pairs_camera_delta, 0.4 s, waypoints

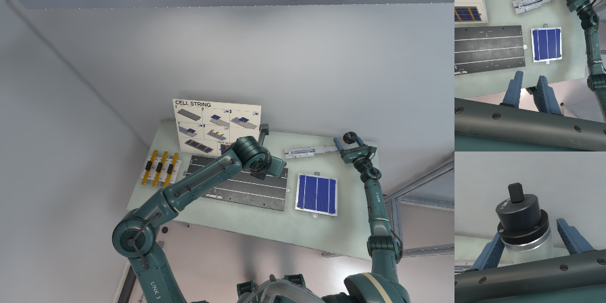R 556 -62 1072, -21 -79 58, 97 -24 2, 82. L 138 54 701, 43 24 87, 81 31 -49, 24. Base. Camera 1070, -14 -45 -88

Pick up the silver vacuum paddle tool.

R: position x=+0 y=+0 z=-1 rotation rx=+0.0 ry=+0.0 rz=+0.1 grip=-40 | L: position x=+5 y=+0 z=+10 rotation rx=+2.8 ry=+3.8 rz=+3.8 | base forward=+0 left=+0 turn_left=+0.0
